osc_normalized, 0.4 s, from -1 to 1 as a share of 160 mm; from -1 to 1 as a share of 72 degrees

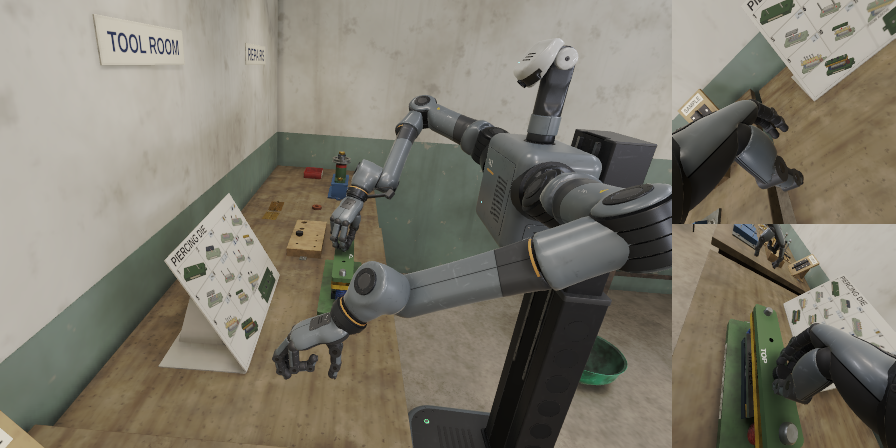R 494 -67 142, 2 3 -100, 51 86 3, 19, tips 16 29 123, 25 65 124, 6 64 124, -13 41 57. L 520 420 113, 0 1 -100, -100 -4 0, 65, tips 17 -6 123, 27 -87 125, 6 -87 125, -13 -40 66. Base. Camera 451 977 633, 7 -92 -38, -99 -10 6

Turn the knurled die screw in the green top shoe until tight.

[0.013, 0.006, 0.005, 0.012, 0.022, -0.520, 0.92, 0.000, 0.000, 0.000, 0.006, 0.006, 0.004, 0.000, 0.001, 0.006, -0.001, 0.012, -0.005, 0.000, 0.000, 0.000, 0.000, 0.000, 0.000, -0.35, 0.000, 0.000, 0.000, 0.000, 0.000, 0.000, 0.000, 0.000, 0.000, 0.000, 0.000, 0.000, 0.000, 0.000, 0.000]
